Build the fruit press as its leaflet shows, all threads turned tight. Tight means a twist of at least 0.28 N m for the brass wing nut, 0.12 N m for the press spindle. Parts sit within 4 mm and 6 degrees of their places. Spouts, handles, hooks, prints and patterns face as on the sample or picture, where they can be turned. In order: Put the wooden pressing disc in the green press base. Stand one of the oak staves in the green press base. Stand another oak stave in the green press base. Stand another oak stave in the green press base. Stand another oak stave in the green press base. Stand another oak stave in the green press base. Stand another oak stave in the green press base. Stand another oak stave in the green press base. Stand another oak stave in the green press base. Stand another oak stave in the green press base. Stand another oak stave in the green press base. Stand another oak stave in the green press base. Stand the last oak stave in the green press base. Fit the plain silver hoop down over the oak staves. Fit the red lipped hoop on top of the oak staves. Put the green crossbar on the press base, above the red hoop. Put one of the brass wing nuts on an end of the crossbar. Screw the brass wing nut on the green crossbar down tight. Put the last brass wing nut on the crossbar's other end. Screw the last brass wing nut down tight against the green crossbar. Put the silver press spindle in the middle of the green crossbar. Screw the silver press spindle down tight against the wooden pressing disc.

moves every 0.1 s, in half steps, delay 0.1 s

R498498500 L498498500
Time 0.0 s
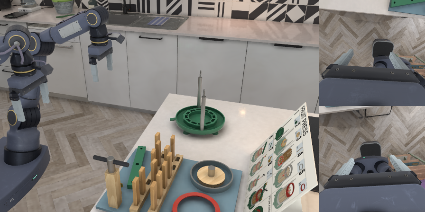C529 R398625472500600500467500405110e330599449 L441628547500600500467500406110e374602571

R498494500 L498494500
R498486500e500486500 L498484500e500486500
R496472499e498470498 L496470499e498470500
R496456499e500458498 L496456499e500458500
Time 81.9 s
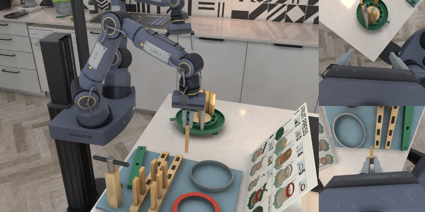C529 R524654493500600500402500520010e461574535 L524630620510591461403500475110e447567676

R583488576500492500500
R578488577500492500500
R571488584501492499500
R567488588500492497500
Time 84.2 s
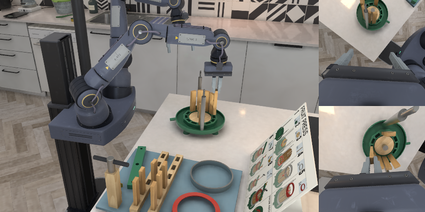C529 R557654559500600501400500505010e479588563 L524630621510591461403500475110e447567676

hold
R499504499
R496510498
R496518498
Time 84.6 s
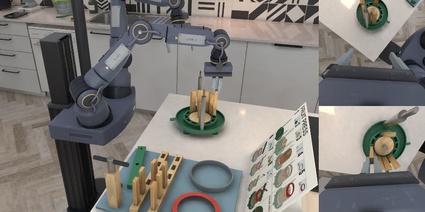C529 R557655558500600501400500505010e479588563 L524630621510591461403500475110e447567676

R497522500
R497524500
R496524498
R497520497
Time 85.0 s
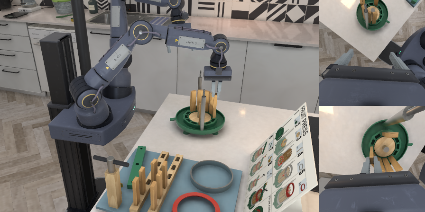C529 R557659558500600501400500505010e479589563 L524630621510591461403500475110e447567676

R499514499
R499506499
hold
hold
R496500498500500500512
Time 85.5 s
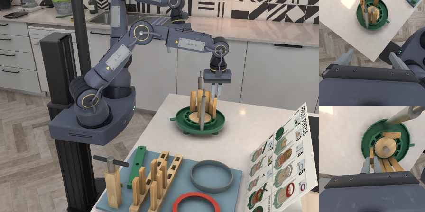C529 R557662558500600501400500505010e480589563 L524630621510591461403500475110e447567676

hold
hold
R499498499
hold
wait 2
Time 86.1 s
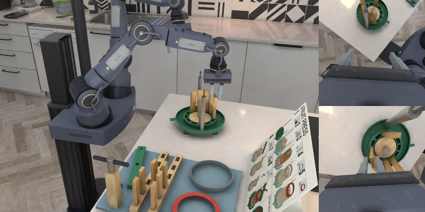C529 R557662558500600501400500505022e480589563 L524630621510591461403500475110e447567676

R496496498
R496488498
R497478497
R497470491
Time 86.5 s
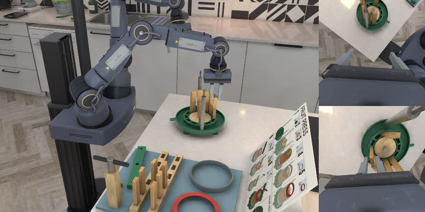C529 R557661558500600501400500505022e480589563 L524630621510591461403500475110e447567676

R496466479
R499472452
R498480425500502500500
R497490401500504500500
